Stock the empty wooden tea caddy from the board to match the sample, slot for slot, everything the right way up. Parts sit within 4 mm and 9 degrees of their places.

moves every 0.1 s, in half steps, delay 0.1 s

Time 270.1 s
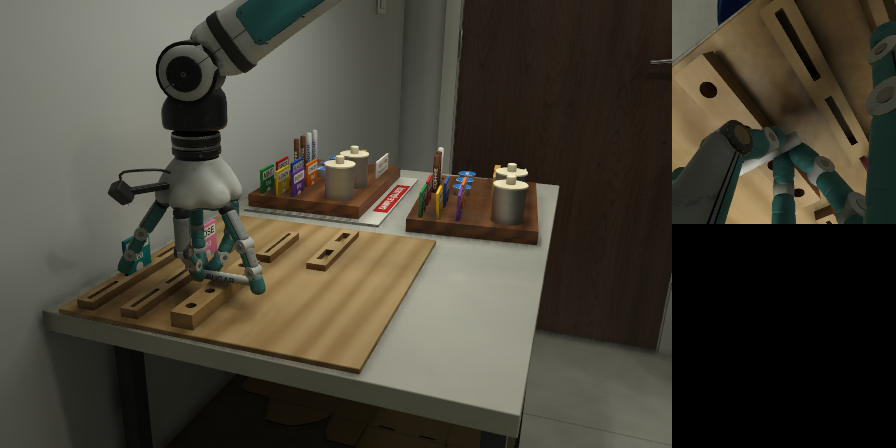C519 R463584441499600500528500596008t500488646i596469642m508510646r493509646l411471645e553471438

hold
R502498500
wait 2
Rt500507496m499496498r501495497
Rt500503499m500499500r500498499
Rt500499500m500501500r500501500
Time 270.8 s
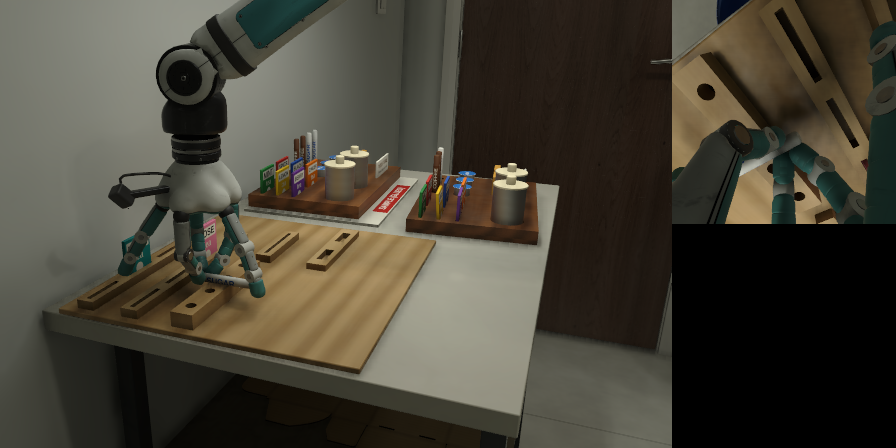C519 R463585441499600500528500596008t500488647i596469642m508510646r493510646l411471645e553472438

hold
Rt500499500m501501500r499501500
hold
Rt500497500m502502500r498502500
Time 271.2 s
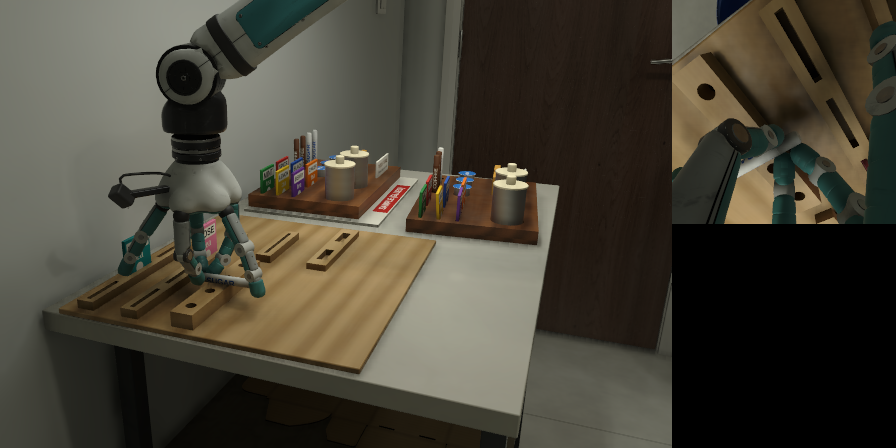C519 R463585441499600500528500596012t500486647i596469642m508512647r492511646l411471645e553472438

Rt500494500i505498497m503504500r497504500l493498496
Rt500495499i509497493r497504500l487496492
Ri512496491m502502500l482494489
Ri510497492l485495490
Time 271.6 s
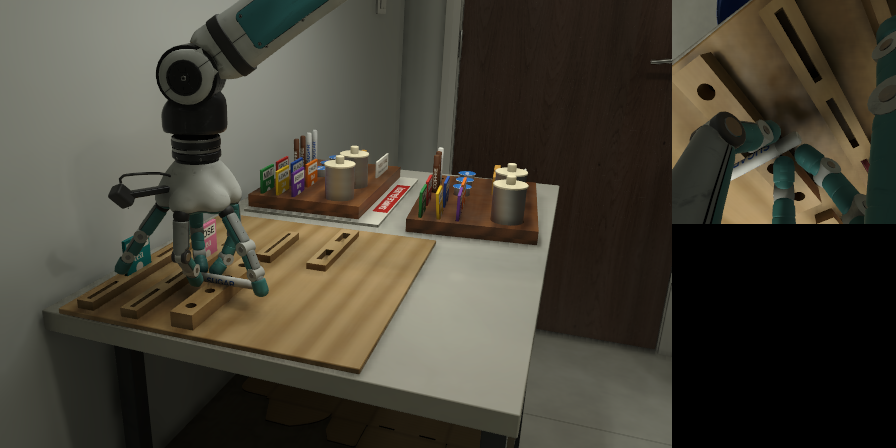C519 R463585441499600500528500596021t500481646i603466637m511515646r489514646l400467639e553472438

Ri509497493l489496491
Rl493498494
Ri504499497
hold
